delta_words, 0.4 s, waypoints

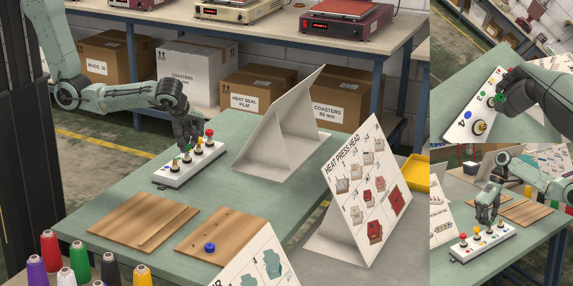R -108 888 1828, -1 100 0, 44 1 90, 19, tips 19 37 148, 31 75 150, 8 75 150, -14 49 73. Base. Camera 988, -1 43 90, 100 2 0

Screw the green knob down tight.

R right 0 cw 37 close 15t502510497i499494498m500494498r500501497 B500500500
